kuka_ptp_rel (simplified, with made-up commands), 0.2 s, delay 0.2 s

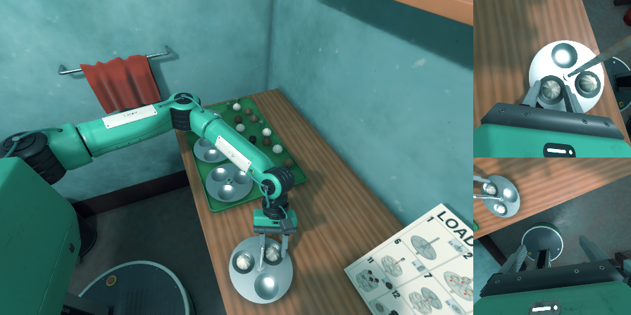R joints 123 51 -96 118 -62 98 -112, 451 -218 302, 0 0 -100, 0 -100 0, 110. L joints 84 29 -92 85 -70 64 -53, 628 26 47, -12 -51 -85, -98 21 1, 47. Torso joints 525. Base. Camera 517 -195 706, 7 66 -74, 99 -16 -4

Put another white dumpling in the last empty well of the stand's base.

L: PTP_REL {A1 0.60, A2 3.51, A3 0.60, A4 1.61, A5 0.00, A6 -0.31, A7 1.65}
